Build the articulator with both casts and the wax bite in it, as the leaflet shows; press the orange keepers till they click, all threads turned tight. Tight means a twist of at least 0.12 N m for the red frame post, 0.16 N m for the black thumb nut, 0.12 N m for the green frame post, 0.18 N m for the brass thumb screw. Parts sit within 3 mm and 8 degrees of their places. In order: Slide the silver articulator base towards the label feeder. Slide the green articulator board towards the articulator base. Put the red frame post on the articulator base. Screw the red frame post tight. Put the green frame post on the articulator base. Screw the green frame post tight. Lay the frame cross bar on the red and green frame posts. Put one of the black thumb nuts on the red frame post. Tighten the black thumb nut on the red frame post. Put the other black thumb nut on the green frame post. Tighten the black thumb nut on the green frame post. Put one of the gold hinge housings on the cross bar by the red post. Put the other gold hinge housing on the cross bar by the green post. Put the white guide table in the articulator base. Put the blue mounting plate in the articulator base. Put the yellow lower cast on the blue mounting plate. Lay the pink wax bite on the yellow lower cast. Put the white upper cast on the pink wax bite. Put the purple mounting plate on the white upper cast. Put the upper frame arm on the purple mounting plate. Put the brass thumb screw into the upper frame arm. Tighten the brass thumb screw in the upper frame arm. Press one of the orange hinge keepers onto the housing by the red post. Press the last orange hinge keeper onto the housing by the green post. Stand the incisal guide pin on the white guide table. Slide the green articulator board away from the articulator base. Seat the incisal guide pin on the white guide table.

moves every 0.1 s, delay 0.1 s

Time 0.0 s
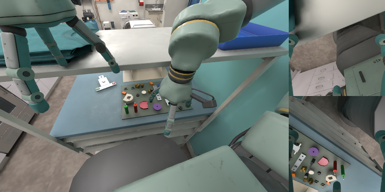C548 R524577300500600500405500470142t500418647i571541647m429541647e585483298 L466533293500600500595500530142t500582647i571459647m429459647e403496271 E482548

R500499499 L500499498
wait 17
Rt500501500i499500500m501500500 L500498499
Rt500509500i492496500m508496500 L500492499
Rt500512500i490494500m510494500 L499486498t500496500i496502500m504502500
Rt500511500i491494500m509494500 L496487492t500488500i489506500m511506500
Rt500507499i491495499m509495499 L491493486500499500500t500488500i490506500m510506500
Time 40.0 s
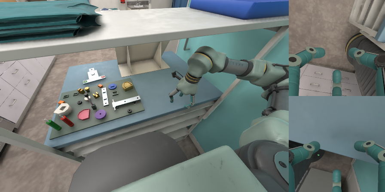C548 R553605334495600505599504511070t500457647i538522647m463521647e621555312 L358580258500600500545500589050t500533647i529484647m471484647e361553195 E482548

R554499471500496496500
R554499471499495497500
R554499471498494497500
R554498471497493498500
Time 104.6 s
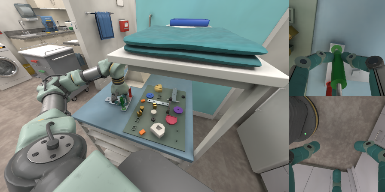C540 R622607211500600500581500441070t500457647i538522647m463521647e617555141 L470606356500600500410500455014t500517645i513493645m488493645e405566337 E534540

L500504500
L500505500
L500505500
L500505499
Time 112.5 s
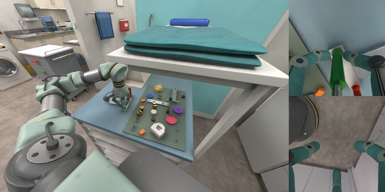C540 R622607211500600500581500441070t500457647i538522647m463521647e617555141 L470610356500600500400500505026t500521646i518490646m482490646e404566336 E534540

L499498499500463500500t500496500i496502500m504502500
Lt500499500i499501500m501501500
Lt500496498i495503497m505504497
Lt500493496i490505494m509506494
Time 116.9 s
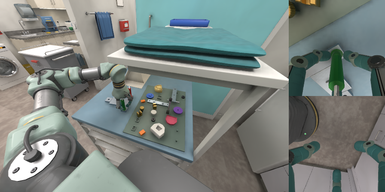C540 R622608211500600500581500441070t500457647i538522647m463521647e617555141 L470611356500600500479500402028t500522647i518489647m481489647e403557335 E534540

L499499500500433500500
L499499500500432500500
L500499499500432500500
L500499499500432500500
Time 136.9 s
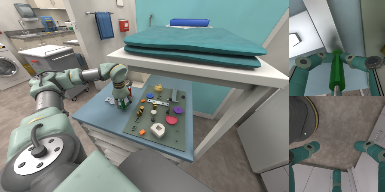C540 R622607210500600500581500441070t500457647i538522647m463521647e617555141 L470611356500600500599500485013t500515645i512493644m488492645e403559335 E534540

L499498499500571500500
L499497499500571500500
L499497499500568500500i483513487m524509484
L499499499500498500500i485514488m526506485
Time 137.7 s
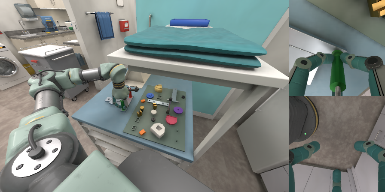C540 R623607211500600500581500441070t500457647i538522647m463521647e617555141 L470611356500600499566500425013t500515645i511492644m486493645e403559335 E534540

Li484514488m526507485
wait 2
L500498500500504500500
L500498500500509500500
L500498499500514500500
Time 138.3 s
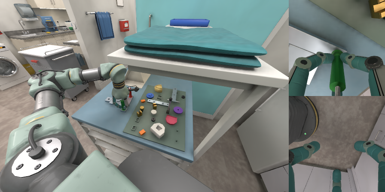C540 R623608211500600500581500441070t500457647i538522647m463521647e617555141 L470611356500600500566500425013t500515645i511492644m486493645e403559335 E534540

L500499499500517500500
L500499499500518500500t499485492i485516488m527506484
L500499499500518500500
L499498499500495500500
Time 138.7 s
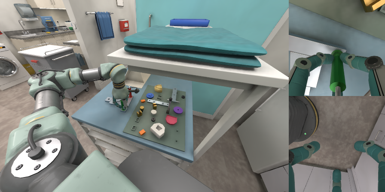C540 R623608211500600500581500441070t500457647i538522647m463521647e617555141 L470612356500600499551500414013t500515645i510491644m486494645e403558335 E534540

Lt499485492i486517488m528503484
hold
hold
hold
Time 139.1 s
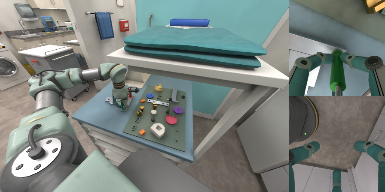C540 R622608211500600500581500441070t500457647i538522647m463521647e617555141 L470611356500600499557500418013t500515645i511492644m486493645e403559335 E534540

Lt499492496i492508494m514504493
Lt500501500i499500500m500501500
L500492499i501500500m499500500
L500481499m500499500
L500468499t500500499i500500499
L499459499t500502500i501499500m499499500
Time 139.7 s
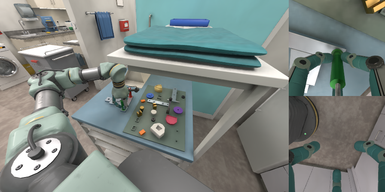C540 R622608211500600500581500441070t500457647i538522647m463521647e617555141 L470610356500600499557500418018t500517645i513491645m484493646e403558335 E534540

L499455499t500513501i512494501m489493500
L500455499t500522501i521490501m480487499
L503464504t500517501i518492501m484490500
L510480513501499501500m491494501
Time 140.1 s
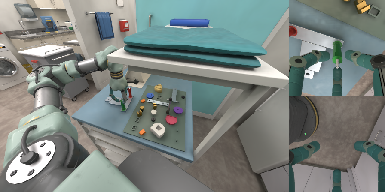C540 R622608211500600500581500441070t500457647i538522647m463521647e617555141 L470596356500600500557500418040t500530646i522486646m475486646e404554336 E534540

L521500522502498502500m498499501
L534517527503496503500
L546526526503496504500
L556527521504496504500
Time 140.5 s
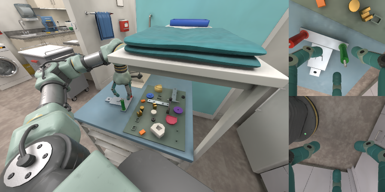C540 R623608211500600500581500441070t500457647i538522647m463521647e617555141 L476593362498600501558502419060t500538646i533481646m466481647e412552341 E534540

L563523513504496503500
L567518506503496502500
L569513501501496500500
L569510500500496499500
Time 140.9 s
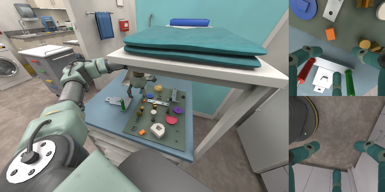C540 R622608210500600500581500441070t500457647i538522647m463521647e617555141 L495602367493600504562507422060t500538646i533481646m467481647e431555350 E534540

L565508499499496496500
L559509500498497495500
L544511500497497494500
L527515500
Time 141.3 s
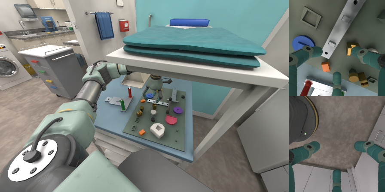C540 R622608210500600500581500441070t500457647i538522647m463521647e616555141 L518605368496600503566505425060t500538646i533481646m467481647e451557355 E534540

L511515500499499497500
hold
L500504500500500498500
L499500500
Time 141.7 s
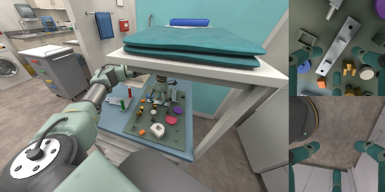C540 R622608210500600500581500441070t500457647i538522647m463521647e616555140 L525610368499600500567501426060t500538646i533481646m467481647e457561355 E534540

hold
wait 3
L498499500
hold
hold
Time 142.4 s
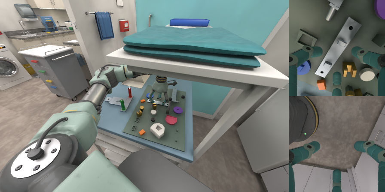C540 R622608210500600500581500441070t500457647i538522647m463521647e616555140 L525610368500600500567500426060t500538646i533481646m467481647e456562355 E534540

hold
L498506500
L498512499e501513499
L498517499
L499515499
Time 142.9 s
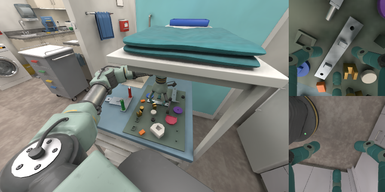C540 R622608210500600500581500441070t500457647i538522647m463521647e616555141 L525613368500600500567500426060t500538646i533481646m467481647e456563355 E534540

L499510500
hold
hold
Lt500497500i497502500m504502500
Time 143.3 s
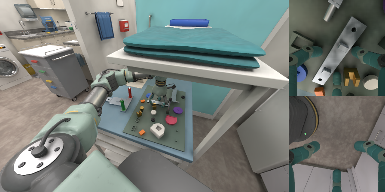C540 R622608210500600500581500441070t500457647i538522647m463521647e616555141 L525616368500600500567500426060t500538646i533481646m467481647e456567355 E534540

Lt500489500i490506500m511506500
Lt500489500
Lt500489500i490505500m511506499
L500502500t500499500i498501500m505502499
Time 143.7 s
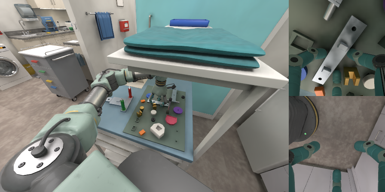C540 R622608210500600500581500441070t500457647i538522647m463521647e617555141 L525616368500600500567500426043t500528646i525486646m472484647e456566355 E534540

Lt500496498i494503498m507504497
L499501500500500500500t500492497i490506496m510506496
Lt500491497i489507495m511506495
Lt500491497i488508495m509503497
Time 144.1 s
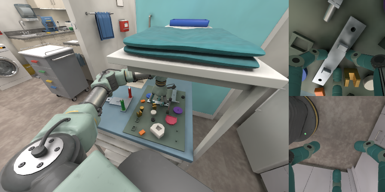C540 R622608210500600500581500441070t500457647i538522647m463521647e616555141 L525617368500600500567500426035t500525646i523486646m478489645e456567355 E534540

hold
Li488509495m506499499
hold
Li489510495m506498499
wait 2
L498494499m507497499
L498488500499499500500
L495481505496492500500
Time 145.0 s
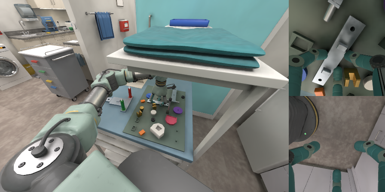C540 R622608210500600500581500441070t500457647i538522647m463521647e616555141 L525617368500600500567501426032t500523645i523486646m480490644e456567355 E534540

L489476510493482499500i487508495m507503497
L476472509489471498500
L463471503487463497500
L454470497487459495500
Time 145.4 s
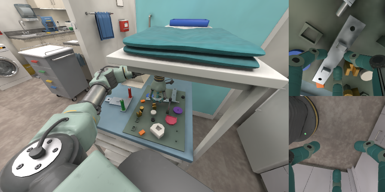C540 R622608210500600500581500441070t500457647i538522647m463521647e616555140 L522610370501600494578496438031t500522645i524486646m481492644e454563355 E534540

L450471493488457494500m505498499
L449471492489457494500e446509488
L448472492490456496500
L447472493492456499500i488510494
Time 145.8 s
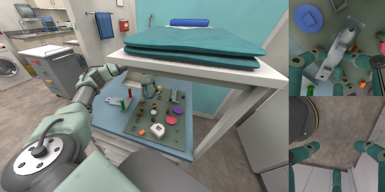C540 R622608210500600500581500441070t500457647i538522647m463521647e616555140 L507600368513598483597484483029t500522645i523485646m482493644e438564352 E534540

L447472495494456502500
L448473497498456508500i488511494m506497498
L450476501501458513500
L456481505505461517500
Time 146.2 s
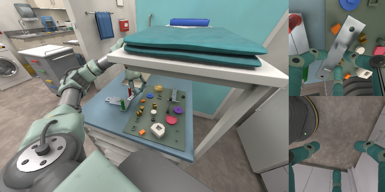C540 R622607210500600500581500441070t500457647i538522647m463521647e617555140 L490591367521597485593485534029t500522645i523486646m482493644e421563346 E534540

Re501500502 L463488508508467519500i488510495m505496499e487471493
L474499507508477516500e493478496
L485508505505486512500e495486497
L493510502e499494499
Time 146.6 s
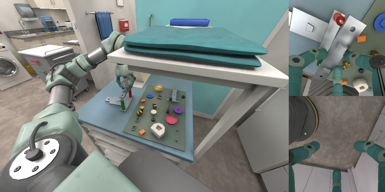C540 R622607210500600500581500441070t500457647i538522647m463521647e617555141 L477587370505600498573498568029t500522645i524486647m483493643e415555343 E534540

hold
Li487508494m504500498
L499499499501500500500t500495499i486507495m506502498
hold
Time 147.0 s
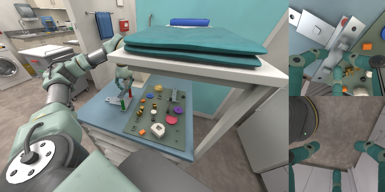C540 R622607210500600500581500441070t500457647i538522647m463521647e617555141 L475589370500600499569500572028t500521644i523488646m482492644e414553343 E534540

Li487507495
Lm508500497
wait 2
L500499499
hold
Lt500495498i489509495m508499497
hold
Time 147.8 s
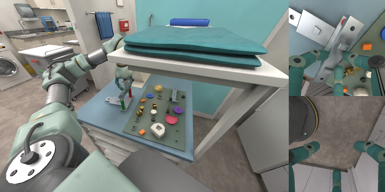C540 R622607210500600500581500441070t500457647i538522647m463521647e617555141 L475589370500600500569500572027t500520645i522487646m481494644e414553343 E534540

hold
L499498499499501497500
L499497499498501494500
L497496499498502490500
L497495498497503487500
L496495498498503488500
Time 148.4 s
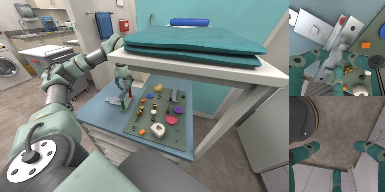C540 R622607210500600500581500441070t500457647i538522647m463521647e617555141 L475589370505600499570497571027t500520645i522487646m482494644e412554342 E534540

L497495499498502490500
hold
L499498499
L500498499500500499500m509498497
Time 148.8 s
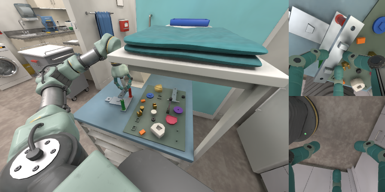C540 R622607210500600500581500441070t500457647i538522647m463521647e617555141 L474588370517598496571491569027t500520645i522488646m482494644e408556339 E534540

hold
hold
L499499499
L499499499500500499500
L499500499499499497500
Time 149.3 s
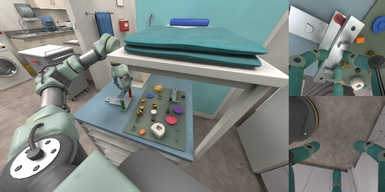C540 R622607210500600500581500441070t500457647i538522647m463521647e617555141 L475588370518598496571490569027t500520645i522488646m482493644e408556339 E534540

L499502498499499496500
L498504498
L499505498500500498500
L499505499
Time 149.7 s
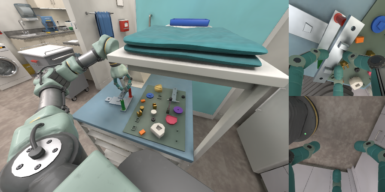C540 R622607210500600500581500441070t500457647i538522647m463521647e617555141 L474589370521598495570488570027t500520645i522488646m482493644e406557338 E534540

L500505499
L499505499
L499505499
L499505499
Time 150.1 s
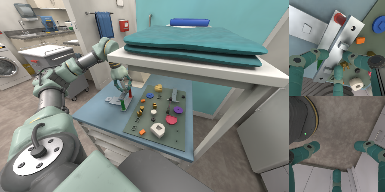C540 R622607210500600500581500441070t500457647i538522647m463521647e617555141 L474591370522597495570488570027t500520645i522488646m482493644e406558337 E534540

L500505499
L500505499
L500505499
L499505499
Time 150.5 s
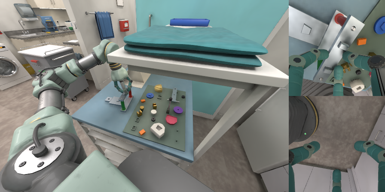C540 R622607210500600500581500441070t500457647i538522647m463521647e617555141 L474593370522597495570488570027t500520645i522488646m482493644e405559337 E534540

L499504499t500494497m508497497
hold
hold
L499499499
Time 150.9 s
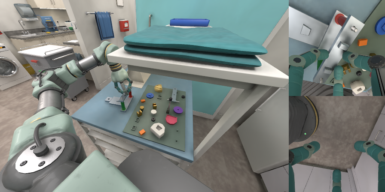C540 R622607211500600500581500441070t500457647i538522647m463521647e617555141 L474595370522597495570488570027t500520645i522488646m482493644e405559337 E534540

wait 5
Lt500496498i492506497m505499499
Lt500499500i498501500m501499500
Lt500501500i501500500m499499500
L500499500t500503500i502499500m498498500
Lt500504500i503498500m496498500
Lt500507501i504497500m495496501
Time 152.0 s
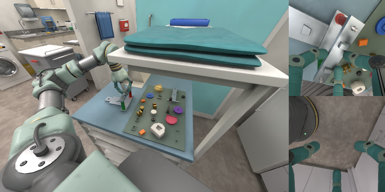C540 R622607211500600500581500441070t500457647i538522647m463521647e617555141 L474595370522597495570488570031t500522645i524487647m481492644e405559337 E534540

Lt500510501i506496500m492494502
Li504497500m493493502
Lt500506501m494494502
hold
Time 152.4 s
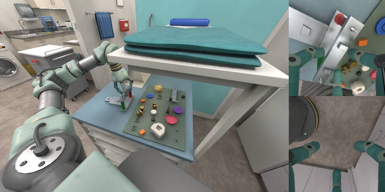C540 R622607211500600500581500441070t500457647i538522647m463521647e617555141 L474595370522597495570488570049t500532646i530483647m473486646e405559337 E534540

L499495499
L499484499m499499500
L503475500499499498500t500495500i495503500m505502500
L515473501496494494500i491505500m505502500
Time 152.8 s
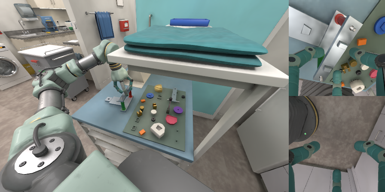C540 R622607211500600500581500441070t500457647i538522647m463521647e617555141 L474592370522597495570488570052t500534647i530483647m470483647e405559337 E534540

L531481504491489489500t500495500i496503500
L550494510487484488500t500495500i495503500m504502500
L563507515484481489500t500495500m504503500
L571516519483479494500t500499499i497501499m502501499
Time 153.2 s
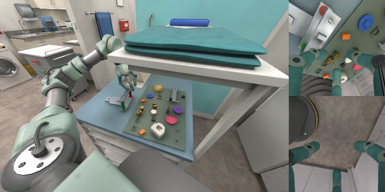C540 R623607211500600500581500441070t500457647i538522647m463521647e617555141 L486587372534594489559488580038t500527647i523487647m476486647e411559341 E534540

L574521522484478500500t500495498i493504497m507504497
L574523523486478507500t500499500i499501500m501500500
L574524522489478512500t500496500i496502499m504502499
L575522520492478516500t500494498i493504497m507504497
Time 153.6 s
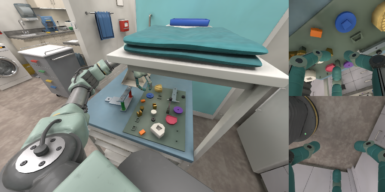C540 R622607210500600500581500441070t500457647i538522647m463521647e617555141 L511594379537591480538505593029t500523646i519489646m480488645e432564350 E534540

L576521518495477518500t500501501i502499501m499500501
L577518515498477519500
L577515510502476519500
L575511504506477517500
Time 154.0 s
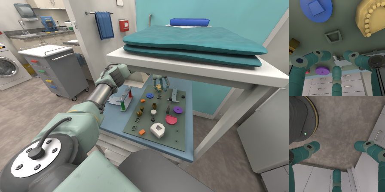C540 R622607210500600500581500441070t500457647i538522647m463521647e616555140 L536602385522596481510517598029t500523646i519489646m481489646e463562355 E534540

L573509500509477515500
L570507496512477511500
L567506493514478507500
L551508493513483503500
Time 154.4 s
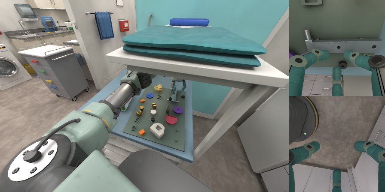C540 R622607210500600500581500441070t500457647i538522647m463521647e616555140 L560606386509599494481508598031t500524647i520488646m480489646e496556347 E534540

L533510494510488500500
L515509497
hold
hold
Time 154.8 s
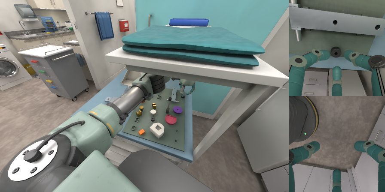C540 R622607210500600500581500441070t500457647i538522647m463521647e616555141 L572609385508600505468498595031t500524647i520488646m480489646e510557339 E534540

hold
hold
hold
hold
